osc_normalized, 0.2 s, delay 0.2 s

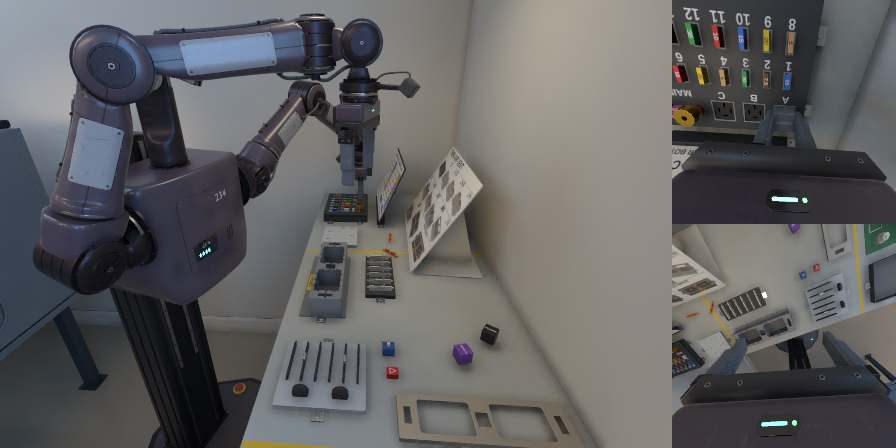R 435 76 355, 0 0 -100, 0 -100 0, 110. L 226 749 49, 0 1 -100, -28 96 1, 26. Base. Camera 626 -514 536, -34 84 -43, 93 37 -2

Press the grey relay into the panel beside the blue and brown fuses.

[-0.001, 0.001, 0.000, -0.004, 0.000, 0.000, -1.00, 0.005, 0.000, 0.012, -0.004, 0.000, 0.001, 0.26, 0.000, 0.000, 0.000]
